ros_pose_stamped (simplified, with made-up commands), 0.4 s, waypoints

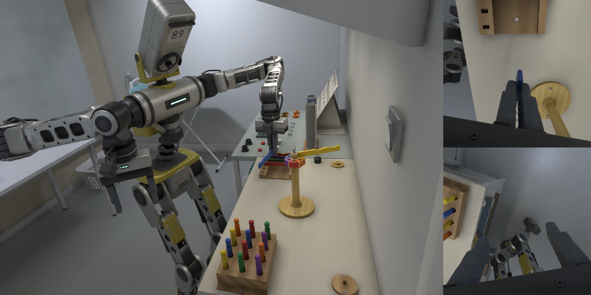R 360 -385 270, 1 -1 -100, -58 -82 0, 74. L 385 183 168, 1 0 -100, 99 14 1, 5. Base. Camera 910 -649 628, -63 66 -40, 76 64 -13
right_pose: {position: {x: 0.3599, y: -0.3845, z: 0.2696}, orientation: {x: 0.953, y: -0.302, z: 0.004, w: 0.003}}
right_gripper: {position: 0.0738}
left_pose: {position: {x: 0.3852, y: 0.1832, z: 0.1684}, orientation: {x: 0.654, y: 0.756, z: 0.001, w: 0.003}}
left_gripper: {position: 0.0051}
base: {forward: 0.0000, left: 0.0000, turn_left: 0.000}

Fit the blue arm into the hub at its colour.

right_pose: {position: {x: 0.3599, y: -0.3846, z: 0.2696}, orientation: {x: 0.953, y: -0.303, z: 0.001, w: 0.002}}
left_pose: {position: {x: 0.4143, y: 0.1579, z: 0.1980}, orientation: {x: 0.881, y: 0.474, z: 0.003, w: 0.004}}
left_gripper: {position: 0.0001}
